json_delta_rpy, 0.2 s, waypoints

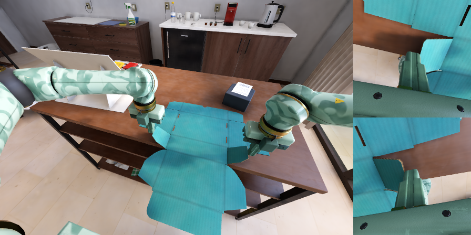R 482 -163 56, 0 0 -100, 0 -100 0, 0. L 477 206 56, 1 0 -100, 0 -100 0, 0. Base. Head 16 46. Camera 197 22 453, 67 19 -72, 28 -96 0

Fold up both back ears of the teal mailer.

{"right": {"position": {"x": 0.2, "y": 22.8, "z": 17.5}, "rotation": {"roll": 0.4, "pitch": 0.0, "yaw": 0.1}}, "left": {"position": {"x": -0.1, "y": -23.0, "z": 17.5}, "rotation": {"roll": -0.1, "pitch": 0.1, "yaw": 0.0}}, "base": {"forward": 0.0, "left": 0.2, "turn_left": 0.0}}
